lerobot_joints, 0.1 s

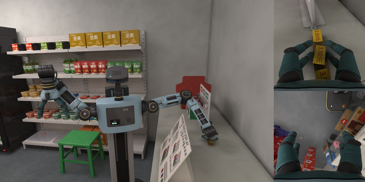R joints 19 138 11 98 -37 110 104, 303 -365 392, 0 0 -100, 0 100 0, 112, tips 19 -66 131, 19 66 131, -19 66 131, -19 -66 131. L joints 17 104 -52 96 -113 99 56, 178 672 31, -65 50 -57, 61 80 1, 31, tips 19 24 131, 19 -24 131, -19 -24 130, -19 24 131. Torso joints 635. Base. Camera 1172 -86 701, -95 19 -25, 20 98 -4
{"right_j1.pos": 19.2, "right_j2.pos": 137.6, "right_j3.pos": 10.9, "right_j4.pos": 97.8, "right_j5.pos": -36.9, "right_j6.pos": 110.2, "right_j7.pos": 104.2, "right_grip.pos": 100, "right_thumb_x.pos": 18.6, "right_thumb_y.pos": -65.9, "right_thumb_z.pos": 131.1, "right_index_x.pos": 18.6, "right_index_y.pos": 65.7, "right_index_z.pos": 131.2, "right_middle_x.pos": -18.6, "right_middle_y.pos": 65.7, "right_middle_z.pos": 131.2, "right_ring_x.pos": -18.6, "right_ring_y.pos": -65.7, "right_ring_z.pos": 131.2, "left_j1.pos": 16.7, "left_j2.pos": 103.7, "left_j3.pos": -52.3, "left_j4.pos": 96.0, "left_j5.pos": -113.2, "left_j6.pos": 98.7, "left_j7.pos": 56.2, "left_grip.pos": 28, "left_thumb_x.pos": 18.8, "left_thumb_y.pos": 23.7, "left_thumb_z.pos": 131.2, "left_index_x.pos": 18.6, "left_index_y.pos": -23.9, "left_index_z.pos": 131.1, "left_middle_x.pos": -18.6, "left_middle_y.pos": -23.7, "left_middle_z.pos": 130.5, "left_ring_x.pos": -18.6, "left_ring_y.pos": 24.2, "left_ring_z.pos": 130.9, "t1.pos": 634.8, "forward.pos": 0.0, "left.pos": 0.0, "turn_left.pos": 0.0}

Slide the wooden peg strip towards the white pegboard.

{"right_j1.pos": 19.2, "right_j2.pos": 137.6, "right_j3.pos": 10.9, "right_j4.pos": 97.8, "right_j5.pos": -36.8, "right_j6.pos": 110.2, "right_j7.pos": 104.2, "right_grip.pos": 100, "right_thumb_x.pos": 18.6, "right_thumb_y.pos": -65.8, "right_thumb_z.pos": 131.2, "right_index_x.pos": 18.6, "right_index_y.pos": 65.7, "right_index_z.pos": 131.2, "right_middle_x.pos": -18.6, "right_middle_y.pos": 65.7, "right_middle_z.pos": 131.2, "right_ring_x.pos": -18.6, "right_ring_y.pos": -65.7, "right_ring_z.pos": 131.2, "left_j1.pos": 17.0, "left_j2.pos": 107.5, "left_j3.pos": -54.9, "left_j4.pos": 104.9, "left_j5.pos": -109.7, "left_j6.pos": 98.6, "left_j7.pos": 62.5, "left_grip.pos": 28, "left_thumb_x.pos": 18.7, "left_thumb_y.pos": 23.9, "left_thumb_z.pos": 131.3, "left_index_x.pos": 18.6, "left_index_y.pos": -24.1, "left_index_z.pos": 131.4, "left_middle_x.pos": -18.6, "left_middle_y.pos": -24.3, "left_middle_z.pos": 130.9, "left_ring_x.pos": -18.6, "left_ring_y.pos": 20.2, "left_ring_z.pos": 130.9, "t1.pos": 634.6, "forward.pos": 0.1, "left.pos": 0.0, "turn_left.pos": 0.0}
